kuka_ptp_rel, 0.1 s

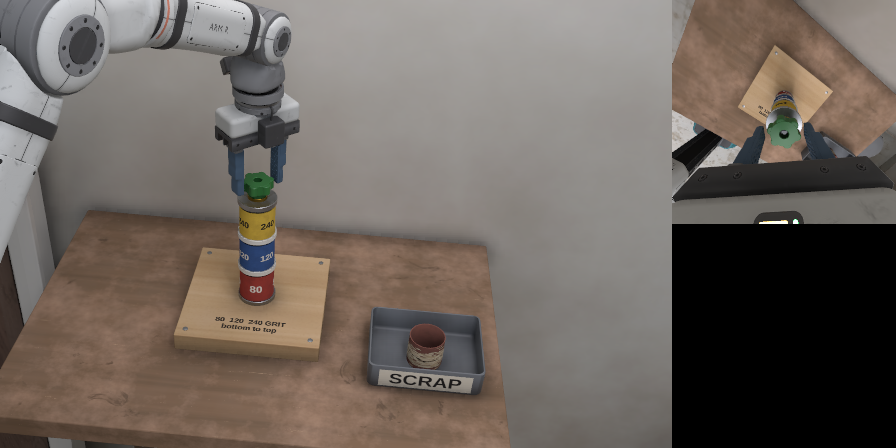R joints 26 33 81 0 65 114, 601 -267 1028, 0 0 -100, 64 -77 0, 55. Torso joints 489. Camera -427 -406 1695, 81 2 -58, 6 -100 6

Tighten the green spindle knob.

PTP_REL {A1 -0.02, A2 0.01, A3 0.01, A4 -0.04, A5 -0.03, A6 -12.83}
